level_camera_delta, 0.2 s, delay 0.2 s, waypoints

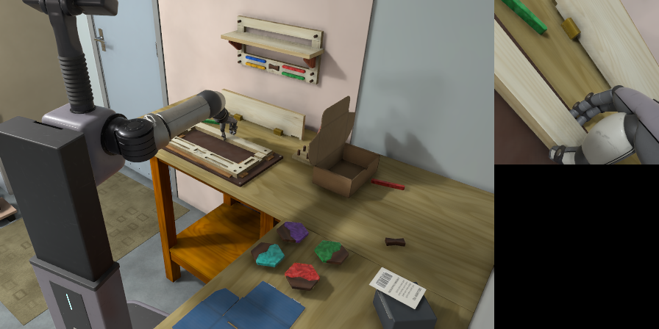R -75 815 1548, 2 100 -1, 61 0 79, 34, tips 13 15 105, 20 62 105, 5 62 105, -8 37 47. Base. Camera 1728, 0 53 85, 100 -1 0

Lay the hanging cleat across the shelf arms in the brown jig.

R494503493501503501485t500526492i499486497m500487496r500499501 B499501500
